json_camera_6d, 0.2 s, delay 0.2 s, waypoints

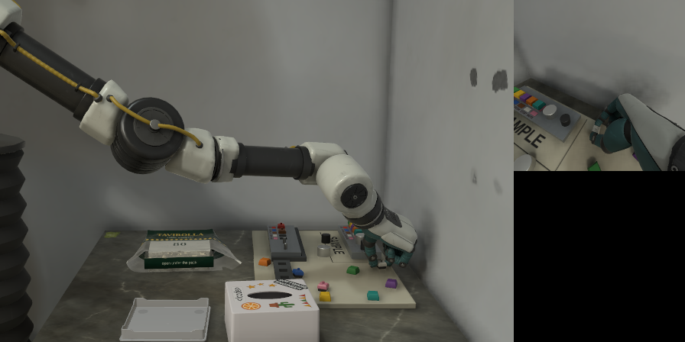R 225 160 1185, -7 78 63, 99 -2 14, 5, tips 15 32 125, 16 59 125, 7 44 71, -10 41 63, -22 39 57. Camera 411, 1 -98 -19
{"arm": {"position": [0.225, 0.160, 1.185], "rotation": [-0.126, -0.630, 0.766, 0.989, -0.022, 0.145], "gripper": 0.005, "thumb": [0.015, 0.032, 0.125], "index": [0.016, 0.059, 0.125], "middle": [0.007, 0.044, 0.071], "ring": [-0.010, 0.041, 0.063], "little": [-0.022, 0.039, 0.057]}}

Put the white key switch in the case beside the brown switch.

{"arm": {"position": [0.210, 0.126, 1.192], "rotation": [-0.127, -0.630, 0.766, 0.989, -0.023, 0.144], "gripper": 0.000, "thumb": [0.015, 0.036, 0.124], "index": [0.016, 0.058, 0.125], "middle": [0.007, 0.044, 0.071], "ring": [-0.010, 0.040, 0.064], "little": [-0.021, 0.039, 0.059]}}
